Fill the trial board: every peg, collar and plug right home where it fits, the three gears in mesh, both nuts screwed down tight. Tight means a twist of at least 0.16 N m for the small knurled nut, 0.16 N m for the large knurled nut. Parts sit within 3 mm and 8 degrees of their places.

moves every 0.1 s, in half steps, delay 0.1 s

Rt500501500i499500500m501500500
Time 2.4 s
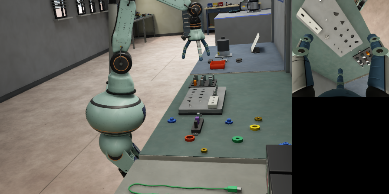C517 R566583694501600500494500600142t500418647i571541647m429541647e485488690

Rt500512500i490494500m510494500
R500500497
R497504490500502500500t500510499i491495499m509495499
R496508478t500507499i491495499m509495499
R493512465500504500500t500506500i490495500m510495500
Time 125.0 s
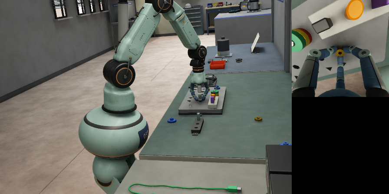C517 R562636667500600500404500473020t500482646i515508646m485510646e517505636

R500498500500600500500
R500500500498610501500t500512495i487494493m513490492
R500500500498610501500t500513494i485493492m515488491
R500498500499608498500t500514493i483492491m517487490
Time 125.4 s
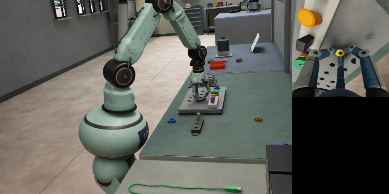C517 R561636667500600500416500555019t500482646i515508646m485510646e517505636

R500498500499610498500t500515493i482491490m518487489
R500500500500610500500
R502500499500610500500
R502498499498610501500
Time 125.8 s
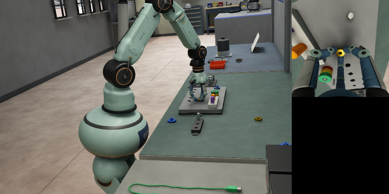C517 R561636667500600500473500596019t500483646i515508646m485510646e517505636

R500498500498608501500
R500500500499608498500
R502500499499610498500m517486489
R502498499500610500500
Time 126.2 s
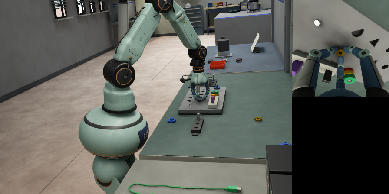C517 R561636667500600500552500585019t500483646i515508646m485510646e517505636

R500498497500610500500
R500500497500610500500
R500500497498608501500i481492489
R500498497497610500500
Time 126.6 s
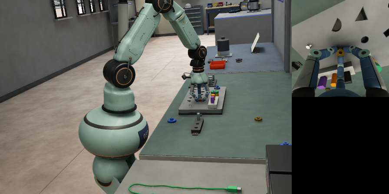C517 R561636667500600500598500519019t500483646i516508646m485509646e517505636

R499500498499610498500
R499500498500608500500
R500498497500610500500
R499500498498608501500
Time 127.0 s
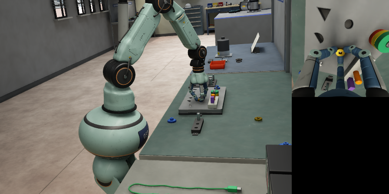C517 R562636667500600500581500442019t500482647i515508646m485509646e517505636

R499500498497610500500
R499498498499612498500
R499498498499610498500
R499500498500610500500
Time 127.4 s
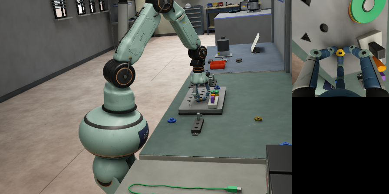C517 R562636667500600500512500401019t500482647i515508646m485509646e517505636

R499500498500608500500
R499498498498590501500
R499498498498570501500m516487490
R499500498500540500500
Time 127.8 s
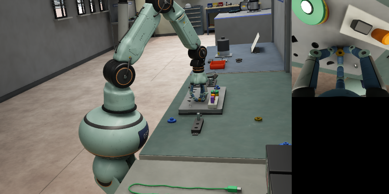C517 R562636667500600500443500418019t500482647i515508646m485509646e517505636

R499500498499514498500
hold
hold
R500498500500490500500t500512494i487494493m513490492
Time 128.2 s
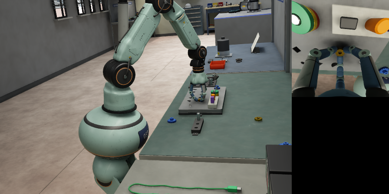C517 R562636667500600500434500425019t500482647i514509645m484508646e517505636

R500498500500476500500t500504498i495498498m505497498
R499500498501442502500t500499500i501500500m499500500
R498500501501412502500t500497500i503501500m498501500
R498500501500398500500t500496500i504502500m496503500
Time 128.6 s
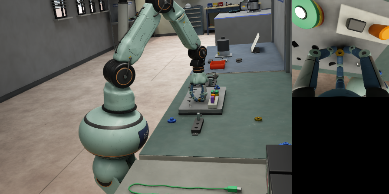C517 R562636667500600500460500408022t500480647i515510646m482508647e517505636

R500500500500396500500m497503500
R500500500500394500500i502501500
R500500500501394502500t500499500
R500498500501394502500i502500501m500501500
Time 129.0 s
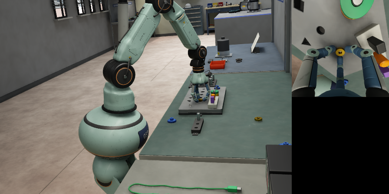C517 R561636667500600500546500411030t500477647i519511646m479511647e517505636

R502500499503392500500i502500501
R500500500502392499500
R500500500500394500500i501501500
R500500500500396500500
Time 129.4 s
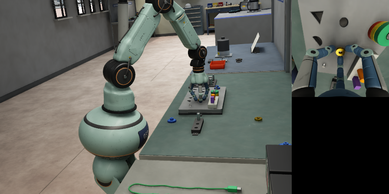C517 R561636667500600500592500462031t500476647i520511647m480512647e517505636

R500500500501392502500
R500500500501394502500
R500500500500394500500
R500500500500394500500
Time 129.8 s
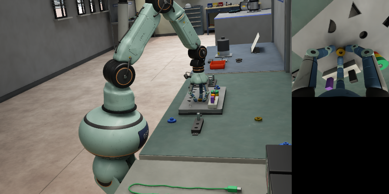C517 R561636667500600500587500549031t500476647i521512647m480512647e517505636

R500500500501396502500
R500500500501396502500
R500500500500396500500
R500500500500394500500
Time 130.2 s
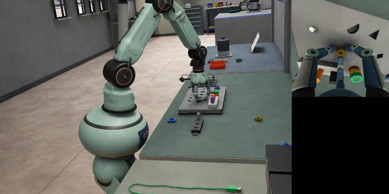C517 R561636667500600500536500593032t500476647i521512647m480512647e517505636

R500500500500392500500
R500500500501392502500
R500500500501394502500
R500500500503394500500
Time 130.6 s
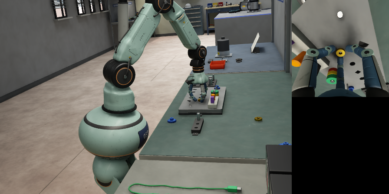C517 R561636667500600500458500591032t500476647i521512647m480512647e517505636

R500500500502394499500
R500500500500394500500
R500500500500392500500
R500500500501392502500
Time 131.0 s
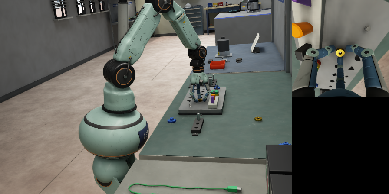C517 R561636667500600500406500533032t500476647i521512647m480512647e517505636

R500500500501400502500t500506500i496497500m505497500
R500500500502416499500
R500500500502440499500t500506500i496498500
R500500500500466500500t500501500i495498500
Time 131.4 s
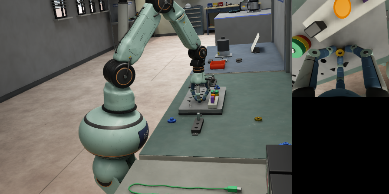C517 R561636667500600500407500462023t500481648i517510647m483510647e517505636

Rt500501499i496498500m501500499
Ri495497500
Rt500508497i494496497m508496497
R500500500500504500500t500514495i488493493m515492493
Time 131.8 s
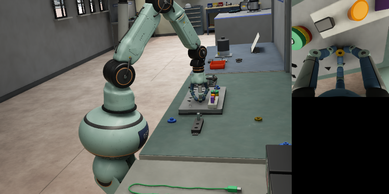C517 R561636667500600500409500458021t500481647i515509647m483509647e517505636

R500500500500522500500t500519491i481489487m522488488
R500500500500546500500t500521489i478487485m524486485
R499498498500574500500
R499498498500594500500
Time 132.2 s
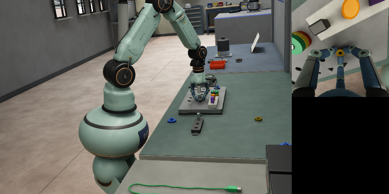C517 R562636667500600500400500490018t500483647i515508646m485509646e517505636

R500500500497604500500t500521489i476487484m524484484
R500498500497608500500t500523487i473486481m527483481
R500498500500608500500t500525485i471484478m529481478
R500498500500608500500t500526484i470483476m531481476
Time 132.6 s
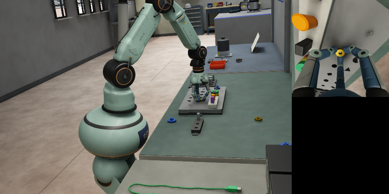C517 R561636667500600500423500564018t500483646i514509646m485509646e517505636

R500498500499608498500
R500498500499608498500m531480476
R500498500500606500500
R502498499500606500500
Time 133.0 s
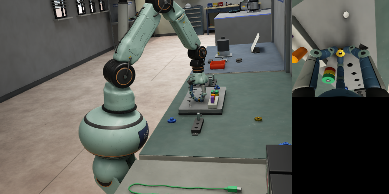C517 R561636667500600500493500600018t500483646i514509646m485509646e517505636

R502498499498608501500
R502498499498606501500
R502498499500608500500
R500498497499606498500
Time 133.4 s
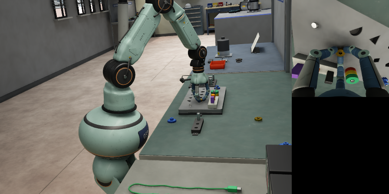C517 R561636667500600500567500574018t500483646i514508646m485509646e517505636

R500498497499606498500
R500498497500606500500
R500498497500604500500
R500498497498606501500
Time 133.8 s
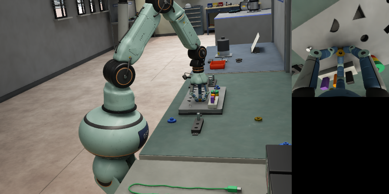C517 R561636667500600500599500513018t500483646i515508646m485509646e517505636

R500498497498608501500t500526485i468484476m529480477
R500498497500604500500
R500498497499584498500
R499498498500564500500
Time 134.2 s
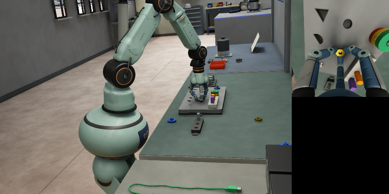C517 R562636667500600500577500436018t500483647i514508646m485508646e517505636

R499498498500556500500
R500498497498554501500t500524487i471485479m527481480
R499498498498552501500t500525486i469485477m527480478
R499498498500552500500t500526485i467485476m528478477
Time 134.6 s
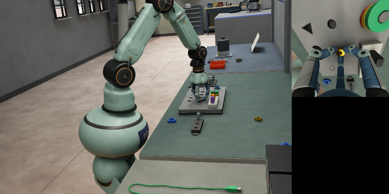C517 R562636667500600500549500413018t500483647i516506646m486510646e518505636

R499498498499554498500i467487476
R499498498499552498500i466489475m525475477
R500498497500538500500i464491475m524474477
R500498497500526500500i464492475m522472477
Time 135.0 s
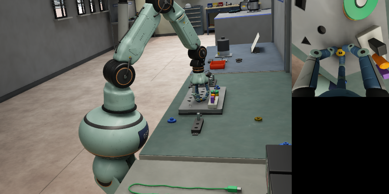C517 R561636667500600500514500401018t500483647i517503646m489513646e517505636

R502498499500520500500i463494475m522471477
R500500500500492500500
hold
Rt501526485i463494476m523471477
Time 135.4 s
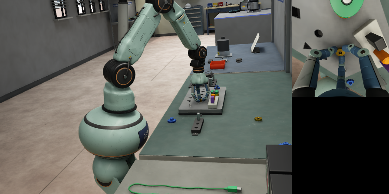C517 R562636667500600501510501401018t500483647i517504646m487511646e517505636

hold
R499500498
Rt500515493i478495489m515484489
R499498498t500502499i498498499m502499499
Rt500498500i502499500m499502500
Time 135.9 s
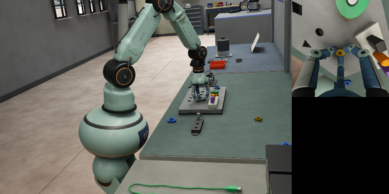C517 R561636667500600501511501401019t500482647i517506646m486510646e517505636

R500498500497502500500t500497500i503501500m497503500
Rt500494499i505504499m494504499
Rt500494499i505507500m494503500
Ri503506500m495501500
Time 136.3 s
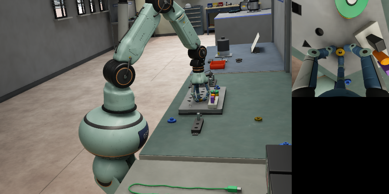C517 R561636667500600499510499401031t500476646i522509646m481513646e517505637

Rt500499500i500503500
R500498500i499501500
R500494500
R500480500
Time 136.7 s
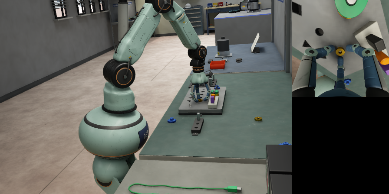C517 R561635667500600499510499401035t500475646i522512646m478513646e517505636

R500466500
R500448500
R502436499t500495500i504503500m495502500
R507436492501496502500
